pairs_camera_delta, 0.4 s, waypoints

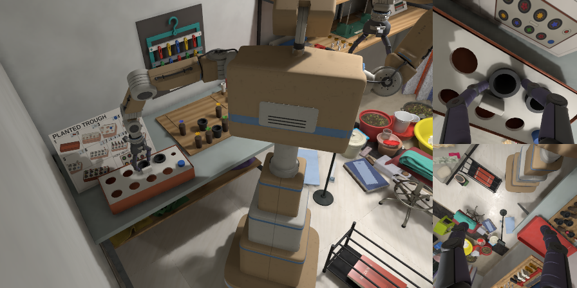R 602 -347 1252, 5 75 66, -95 -17 27, 126, tips 0 -74 146, 0 74 147. L -346 93 1502, 5 75 66, 46 -61 65, 59, tips 0 38 146, 0 -37 146. Base. Camera 1127, -5 -75 -66

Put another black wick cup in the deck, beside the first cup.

R: position x=+0 y=+0 z=+0 rotation rx=+0.0 ry=-0.1 rz=+0.1 | L: position x=+0 y=-3 z=-2 grip=+12 thumb thumb_x=+0 thumb_y=+5 thumb_z=+0 index index_x=+0 index_y=-8 index_z=+0
